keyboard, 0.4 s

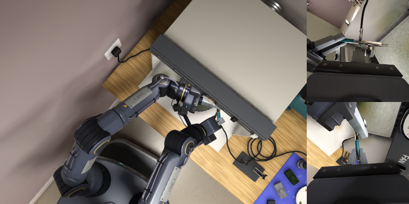R 227 947 7, 69 66 29, 53 -73 43, 11. L 230 956 66, 93 -11 -34, 35 53 78, 0. Camera 1190, 0 100 8, 100 0 0

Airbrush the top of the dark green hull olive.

R> d6 s5 x11 L> d6 f1 s5
